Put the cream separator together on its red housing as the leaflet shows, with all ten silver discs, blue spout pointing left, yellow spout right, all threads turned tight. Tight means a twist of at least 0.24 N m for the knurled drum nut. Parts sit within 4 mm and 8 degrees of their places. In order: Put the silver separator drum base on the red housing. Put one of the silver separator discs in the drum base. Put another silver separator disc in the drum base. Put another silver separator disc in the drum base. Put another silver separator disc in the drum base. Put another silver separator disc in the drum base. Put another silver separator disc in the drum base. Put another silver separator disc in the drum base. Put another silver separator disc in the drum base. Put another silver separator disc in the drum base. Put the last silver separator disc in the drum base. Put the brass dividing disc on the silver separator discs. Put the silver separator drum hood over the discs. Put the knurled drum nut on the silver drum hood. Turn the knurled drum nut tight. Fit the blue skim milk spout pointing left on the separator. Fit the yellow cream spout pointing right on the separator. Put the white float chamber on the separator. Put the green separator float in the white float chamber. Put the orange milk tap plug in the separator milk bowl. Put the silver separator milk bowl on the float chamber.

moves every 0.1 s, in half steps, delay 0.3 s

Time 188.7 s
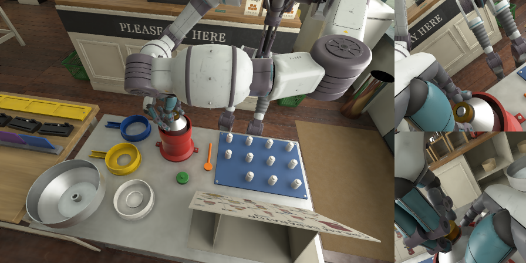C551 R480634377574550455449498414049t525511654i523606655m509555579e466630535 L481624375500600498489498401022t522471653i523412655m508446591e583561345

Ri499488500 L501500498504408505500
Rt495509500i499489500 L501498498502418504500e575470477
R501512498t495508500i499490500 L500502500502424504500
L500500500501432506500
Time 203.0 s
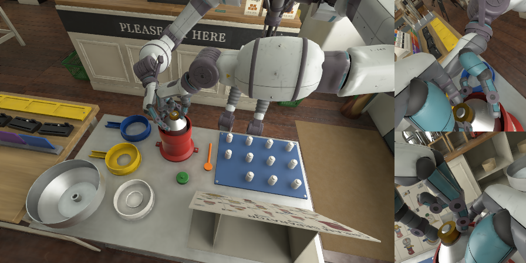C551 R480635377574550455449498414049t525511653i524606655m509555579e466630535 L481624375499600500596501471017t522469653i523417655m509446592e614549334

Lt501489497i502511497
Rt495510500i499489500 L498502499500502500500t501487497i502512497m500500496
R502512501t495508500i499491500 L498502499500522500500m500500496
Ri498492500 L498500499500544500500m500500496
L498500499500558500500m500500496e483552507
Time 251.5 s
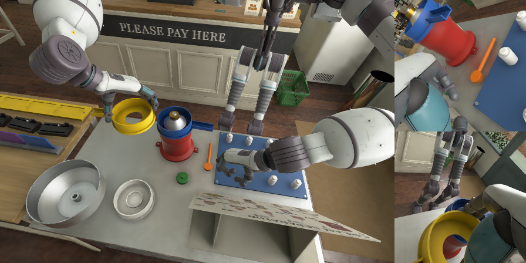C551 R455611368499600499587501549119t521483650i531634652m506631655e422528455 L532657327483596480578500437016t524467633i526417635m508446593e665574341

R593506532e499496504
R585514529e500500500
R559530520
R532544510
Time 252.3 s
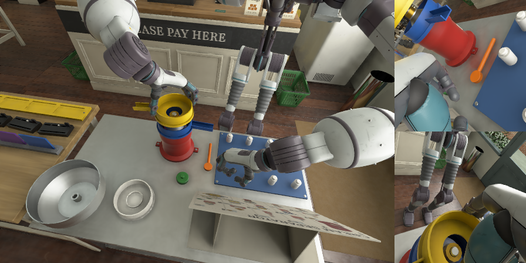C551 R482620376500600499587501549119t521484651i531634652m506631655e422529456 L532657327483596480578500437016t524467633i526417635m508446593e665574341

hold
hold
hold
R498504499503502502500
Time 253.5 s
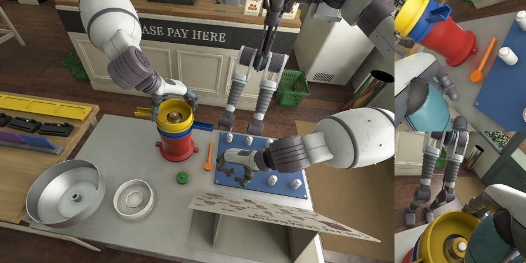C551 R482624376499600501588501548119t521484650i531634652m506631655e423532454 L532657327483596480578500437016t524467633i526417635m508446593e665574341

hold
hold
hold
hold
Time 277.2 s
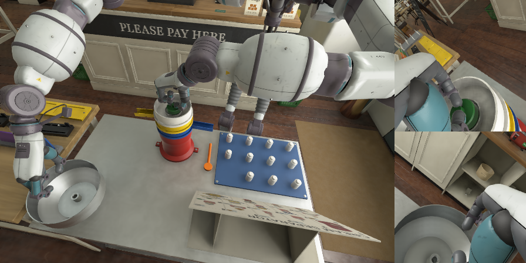C551 R394641316501600499498499400023t524528633i525589635m508554593e429542439 L481616375497600499588502452001t524458633i527430636m509444578e614555335

hold
L500500500
hold
hold
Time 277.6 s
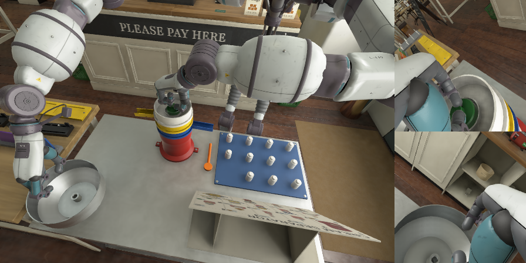C551 R394641316501600499498499400023t524528633i525589635m508554593e429542439 L481617375497600499588502452001t524458633i527430636m509444578e614554335

R500498500
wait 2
Lt501496498i501505497
Lt500499500i500501500
Lt500501500i500499500
hold
Lt500501500i500499500
Lt500501500i500499500
Lt500504500i499496500
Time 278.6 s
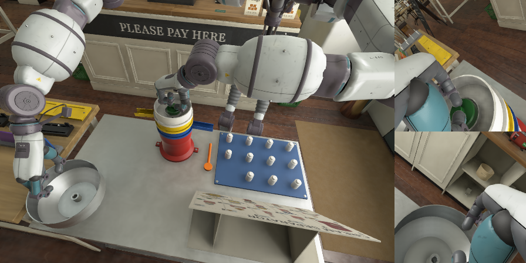C551 R394641316501600499498499400023t524528633i525589635m508554593e429542439 L481617375497600499588502452003t524460633i527428636m509444578e614554335

Lt500509500i498489499m500501506
Lt500507500i499491499m500501507
Lt500502500i499496500m500500507
L500498500t500498500m500500507
L500492500m500500507
L500482500m500501505
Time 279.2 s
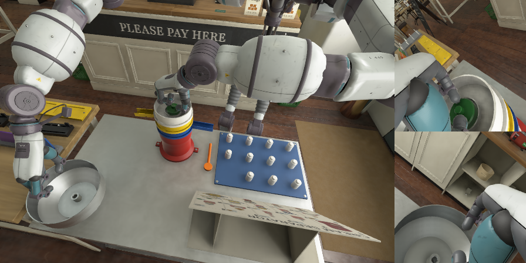C551 R394641316501600499498499400023t524528633i525589635m508554593e429542439 L481617375497600499588502452015t524467633i526418635m509445585e614554335

L500470500
L502464501m500500501
L502466501
L502476501
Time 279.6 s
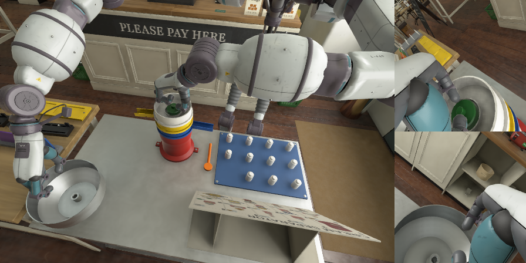C551 R394641316501600499498499400023t524528633i525589635m508554593e429542439 L481614375497600499588502452012t524465633i526419636m509446592e614553334

hold
hold
hold
hold
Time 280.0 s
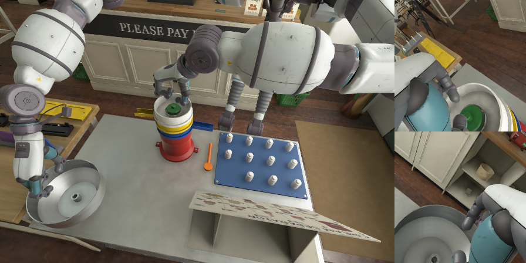C551 R394641316501600499498499400023t524528633i525589635m508554593e429542439 L481609375497600498588502452012t524465633i526419636m509446593e614550334

L518500486500494500500t501503500i500497500
L540500472501486498500t500507501i499494500e546488494
L556498459504478498500t500508501i499492499e566484493
L564498455507472497500t500506500e575488495
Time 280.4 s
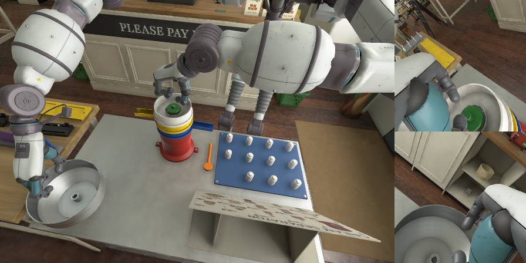C551 R393641316501600499498499400023t524528633i525589635m508554593e429542439 L483609373497600498589502455015t524466633i526417636m509446593e616550334

L572502448505468496500e583490498
L573506446506468495500t500501499e586492500
L569514448508466496500e581496504
L563530456508466496500
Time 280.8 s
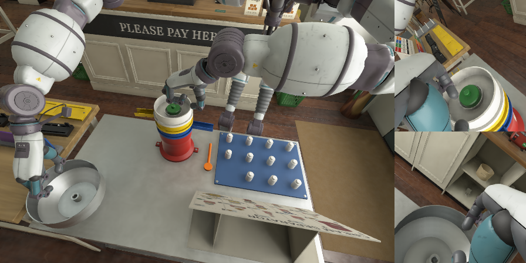C551 R394641316501600499498499400023t524528633i525589635m508554593e429542439 L495609364499600501596501472025t524473634i525410635m509445593e632548333

L550546464507466497500
L537560472507466497500
L526576481507466497500
L516588487506466499500e517544507
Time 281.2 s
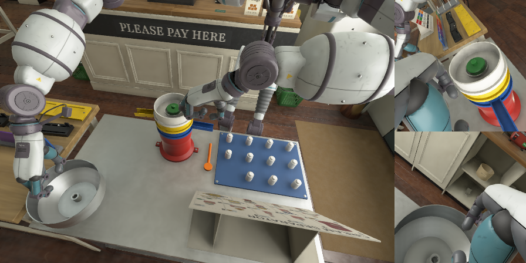C551 R394641316501600499498499400023t524528633i525589635m508554593e429542439 L509615355500600507600500497025t524473633i525410635m509445593e647549334

L513598489506466499500e511552508
L511598491506466499500e509564511
L512600494506466499500e510572514
L510598493506466502500e509574519
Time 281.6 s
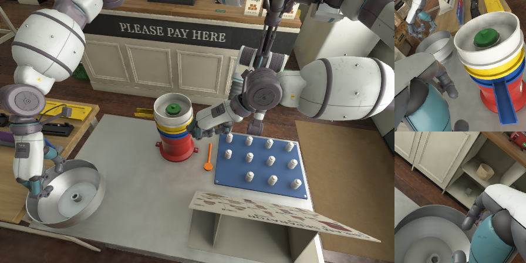C551 R394641316501600499498499400023t524528633i525589635m508554593e429542439 L513635351499599513597498526025t524473633i525410635m509445593e652559335

L509590494506466502500e509574521
L508582496505466503500e508572523
L507580497503472502500
L505576496502480501500
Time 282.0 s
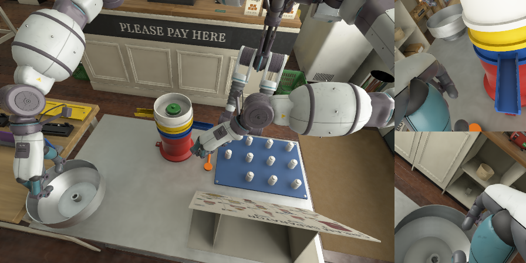C551 R394641316501600499498499400023t524528633i525589635m508554593e429542439 L515655350495598518587496549025t524473633i525410635m509445593e654574339

L501560498
L500544500499496502500
L500524500
hold
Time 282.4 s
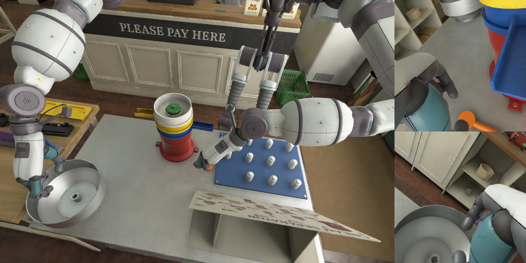C551 R394641316501600499498499400023t524528633i525589635m508554593e429542439 L516669349491598519581495559025t524473633i525410635m509445593e654586343

hold
hold
hold
L500502500
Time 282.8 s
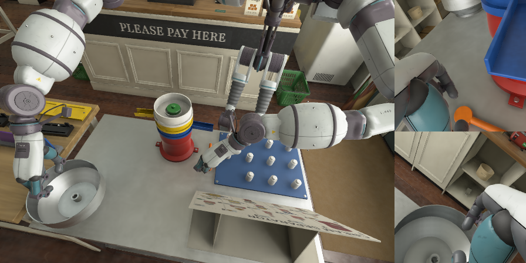C551 R394641316501600499498499400023t524528633i525589635m508554593e429542439 L516671349491598519580496560025t524473633i525410635m509445593e654588344

L500508500
L500512500e494498498
L500512500e494498498
L500510497e496502499
L500512500e496508502
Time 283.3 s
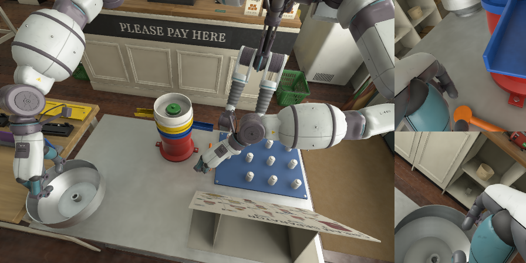C551 R394641316501600499498499400023t524528633i525589635m508554593e429542439 L516673349491598519580496559025t524473633i525410635m509445593e654589344

L500512500
L500510500
L500512500
L499512502501500498500
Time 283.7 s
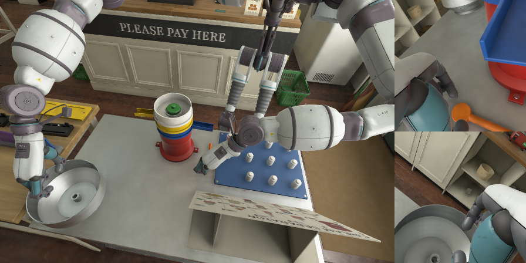C551 R394641316501600499498499400023t524528633i525589635m508554593e429542439 L516675349491598519580496560025t524473633i525410635m509445593e654589344

L499512502
L500510500
L501512498
R500500500 L500510500
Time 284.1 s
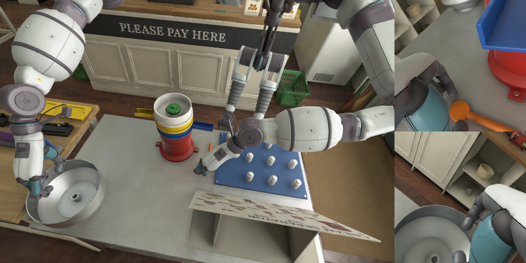C551 R394641316501600499498499400023t524528633i525589635m508554593e429542439 L516678349492598519580495559025t524473633i525410635m509445593e653591345

L500508500
L500500500
Lt500500501
hold
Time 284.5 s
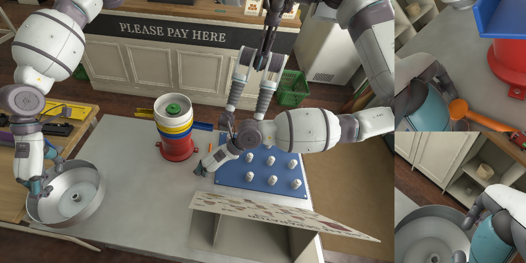C551 R394641316501600499498499400023t524528633i525589635m508554593e429542439 L516679349492598519580495559025t524473633i525410635m509445593e652592345

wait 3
Lt499498500i500501500
Lt500495500i501505501
hold
Li501505500
Li500506500
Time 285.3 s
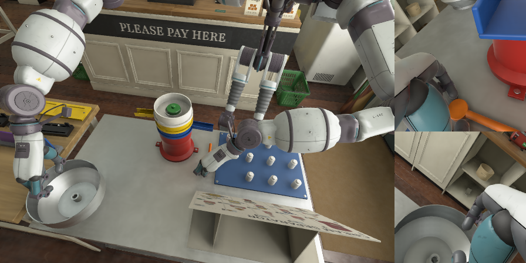C551 R394641316501600499498499400023t524528633i525589635m508554593e429542439 L516679349492598519580495560021t524470634i525413635m509445593e653592345

Lt500502499i500502499
Lt500497498i501505497m500500498
Lt501492497i502508496m500501496
Lt501490497i502508497
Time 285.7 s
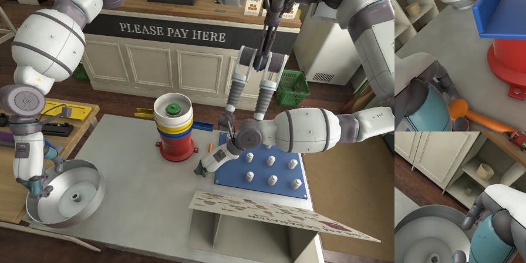C551 R394641316501600499498499400023t524528633i525589635m508554593e429542439 L516679349492598519580495560019t524470633i526417635m509445593e653592345

Lt500490497i501511497m500500496
Lt500490497m500500496
Lm500500496
Lt501490497m500500496
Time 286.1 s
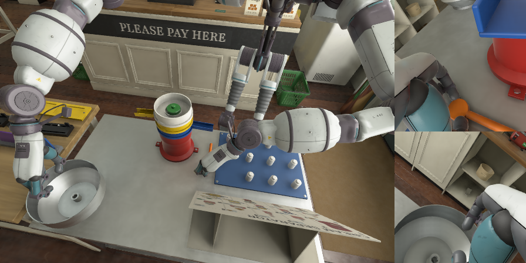C551 R394641316501600499498499400023t524528633i525589635m508554593e429542439 L516679349492598519580495560016t525468633i526418635m509446587e653592345

R500504500 L500498500
R500522500 L500490500i502512495m500500496
R500544500 L500482500
R500550500 L501470498
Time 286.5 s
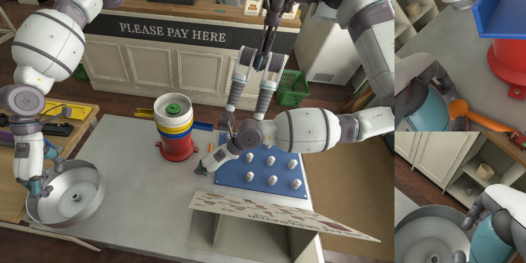C551 R394641316501600499498499400023t524528633i525589635m508554593e429542439 L516679349492598519580495560015t525467633i526417636m509446583e653592345

R501542498499500502500 L504456498m500499498
R501522498 L511430495e519460487
L519410494e526446484
L524398490e532438486
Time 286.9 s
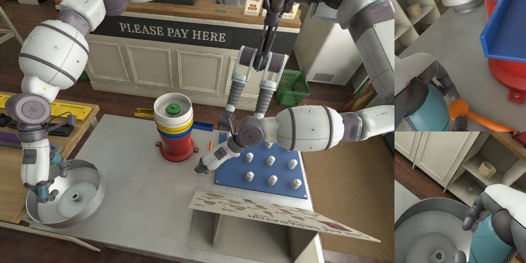C551 R393650316501600499498499400023t524528633i525589635m508554593e430548437 L516673349491598519580495560016t525468633i526418636m509446580e654589344

L526398491e534438487
L527398490e533438489
L527400490e533438492
L525396489e532436493
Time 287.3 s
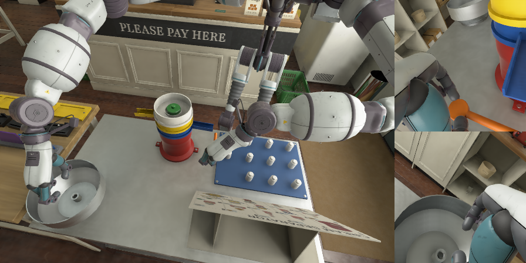C551 R394651316500600499498499400023t524528633i525589635m508554593e430549437 L521650347491598519580496560016t525468633i526418636m509445579e661577341

L527396490e532438496
L527398490e528440498
L526398487e529440501
L526398487e530442502
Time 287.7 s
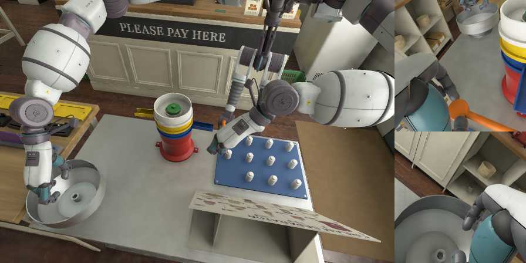C551 R394651316500600499498499400023t524528633i525589635m508554593e430549437 L526631345491598519580496560016t525468633i526418636m509445579e668564340

L526396487e529444504
L527398490e528446505
R500498500 L527396490e524448507
L527398490e524450507
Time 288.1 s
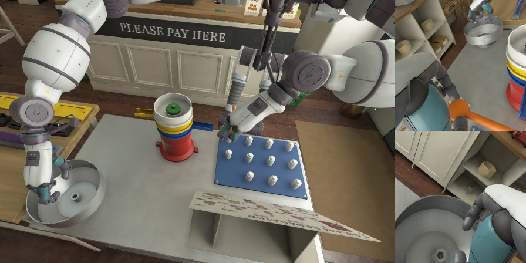C551 R394651316500600499498499400023t524528633i525589635m508554593e430549437 L533606342491598519580496560016t525468633i526418636m509445579e675552340

L526396487e526450509
L526398487e520452510
L525396489e517452510
L523398499e511456508
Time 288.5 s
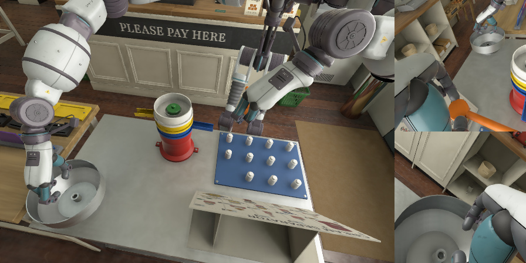C551 R394651316500600499498499400023t524528633i525589635m508554593e430549437 L539584340491598519580496560016t525468633i526418636m509445579e680541342

L521402512e510458507
L510418537e504458505
L499438563
L488464582
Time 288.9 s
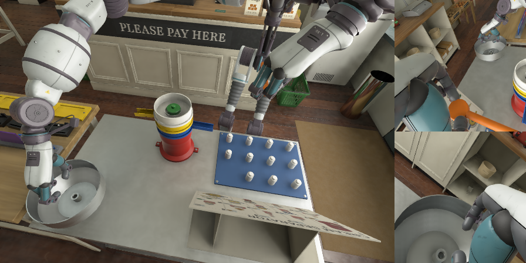C551 R394651316500600499498499400023t524528633i525589635m508554593e430549437 L544563341491598519580496560016t525468633i526418636m509445579e684532344

L483488589
L484498570
L490498545
L496500519
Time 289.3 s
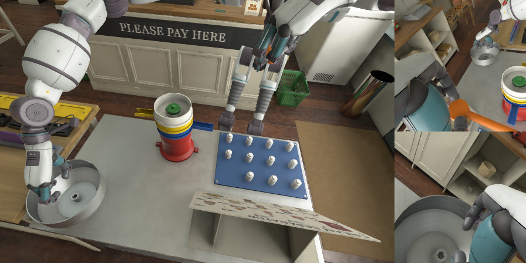C551 R394651316500600499498499400023t524528633i525589635m508554593e430549437 L542557356491598519580496560016t525468633i526418636m509445579e681526343

L498500506
hold
L500500500
R500504500
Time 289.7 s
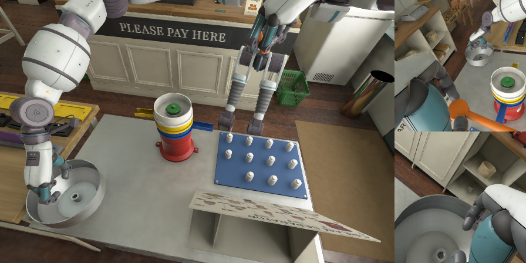C551 R394651316500600499498499400023t524528633i525589635m508554593e430549437 L541556362492598519580495559016t525468633i526418636m509445579e678525343

R500520500
R500540500
R500552500
R499556502
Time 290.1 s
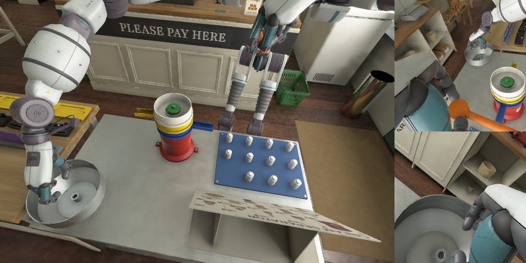C551 R394653316500600499498499400023t524528633i525589635m508554593e430550436 L541556362492598519580495559016t525468633i526418636m509445579e678525343

R500556500
R502556501
R502554501
R499552502
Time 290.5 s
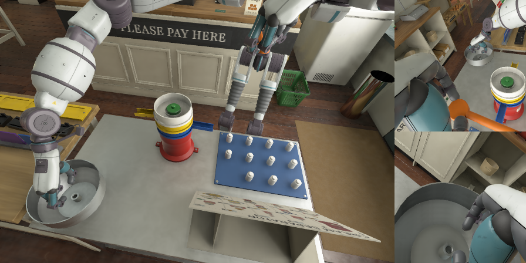C551 R394664316500600499498499400023t524528633i525589635m508554593e433559434 L541557362492598519580495559016t525468633i526418636m509445579e678525343

R500542500502500501500
R500526500
R498510499499500502500
hold
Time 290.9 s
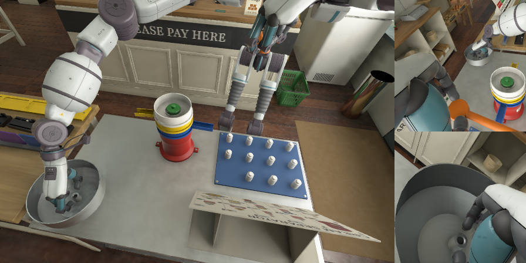C551 R394675316501600500498500400023t524528633i525589635m508554593e436568431 L541557362492598519580495559016t525468633i526418636m509445579e678525343

hold
hold
Rt500502500i500498500
Rt500505500i501495500
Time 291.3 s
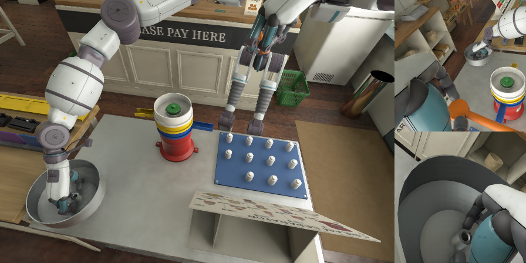C551 R393676316500600499498499400023t524528633i525589635m508554593e437569431 L541556362492598519580495559016t525468633i526418636m509445579e678525343

hold
Ri501495500
Ri500495500
Rt500501500i500495500
Rt500502500i499500500
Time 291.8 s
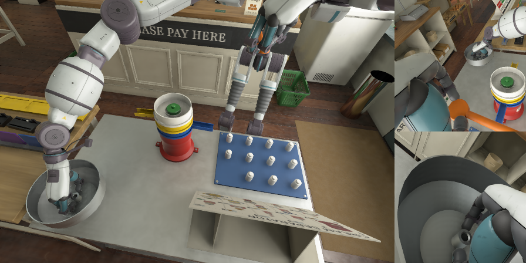C551 R393676316500600499498499400016t524533634i526583635m508554593e437569431 L541557362492598519580495559016t525468633i526418636m509445579e678525343

Rt500503500i500501500
Rt500504500
Rt500504500
hold
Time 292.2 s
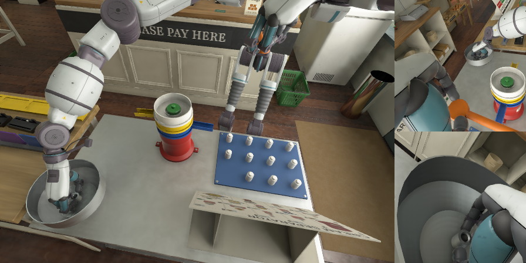C551 R393676316500600499498499400013t524534634i526581635m508554593e437569431 L541557362492598519580495559016t525468633i526418636m509445579e678525343

Rt500502500
Rt500500499i500497499
Rt500506496i501491496m500500496
Rt501511494i502486494
Rt502513494i503486494m500500496
Rt502513494m500500496
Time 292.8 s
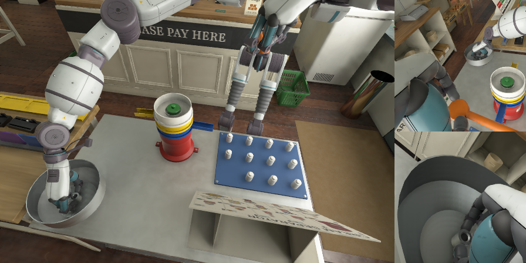C551 R393676316500600499498499400009t524538633i526581635m508554593e437569431 L541557362492598519580495559016t525468633i526418636m509445579e678525343

Rt502514494i503486494m500500496
Rt501510496i501489496m500500496
Rt500505498i500493498m500500496
Ri500494498m500500496
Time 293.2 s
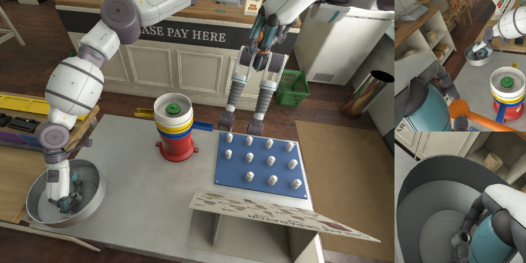C551 R393677316500600499498499400007t525540632i527579635m508555587e437569431 L541557362492598519580495559016t525468633i526418636m509445579e678525343

Rt501507497i501492497m500500496
Rt501508497
Rt501509496i502491496m500501498
hold
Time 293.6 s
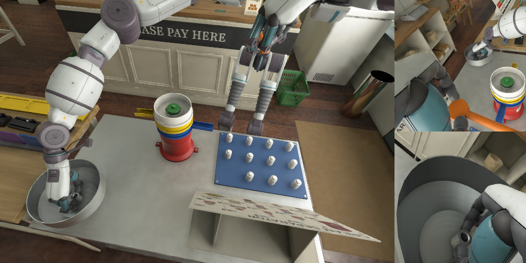C551 R394676316500600499498499400007t524539633i526579635m509555581e437569431 L541557362492598519580495559016t525468633i526418636m509445579e678525343

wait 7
R502490501
R502480501
R501470498500498500500t501510497i501490496
R502466501500496500500t501511496i501489495
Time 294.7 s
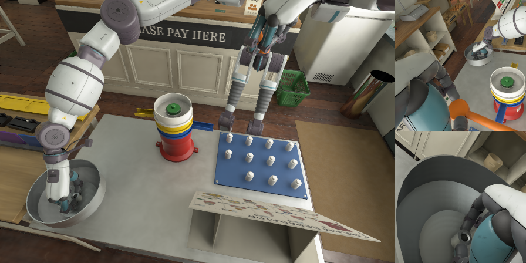C551 R394676316500600499498499400007t524539633i527579635m508556579e436568431 L541557362492598519580495559016t525468633i526418636m509445579e678525343

R511452508500492500500t502513495i502487494
R523442516501488498500t502514494i503485493
R535430523501480498500
R544430531500472500500
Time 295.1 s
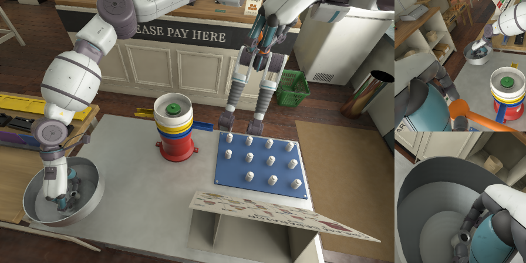C551 R395670317499600499501499400007t525540633i526579635m508556579e433563434 L541557362492598519580495559016t525468633i526418636m509445579e678525343

R547428534498470499500
R550430536500472497500
R552430534501474498500
R552430534501474498500
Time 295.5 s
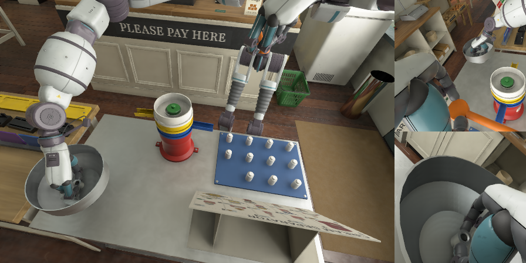C551 R403655322499600499519499402007t525540633i527579635m508556579e426551444 L541557362492598519580495559016t525468633i526418636m509445579e678525343

R552430534502476497500
R553432536502476497500
R552432534501474498500
R552430534501474498500
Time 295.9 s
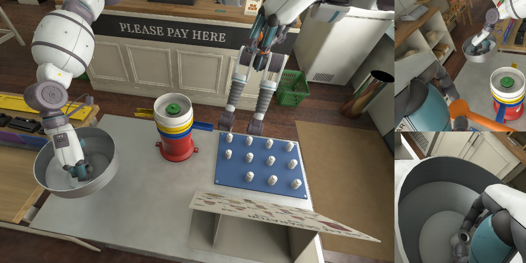C551 R416640330499600499539499408007t525540633i527579636m508556579e422542454 L541557362492598519580495559016t525468633i526418636m509445579e678525343

R552430534501474498500
R552430534501474498500
R553432533502474497500e496470527
R552430534502474497500 Lt499490497m500499500
